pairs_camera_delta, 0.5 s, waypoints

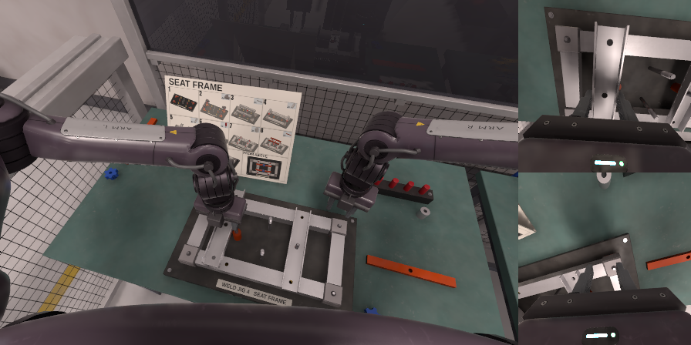R 218 100 684, 0 56 83, 89 38 -25, 42. L -89 132 661, 0 56 83, 97 22 -14, 43. Base. Head 3 56. Camera 713, 0 -56 -83

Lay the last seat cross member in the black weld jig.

R: position x=+99 y=-59 z=+49 rotation rx=+0.1 ry=+5.7 rz=+8.7 | L: position x=+28 y=+8 z=+1 rotation rx=+0.0 ry=+0.1 rz=-0.1 grip=-10 | base forward=+0 left=+0 turn_left=+0.0
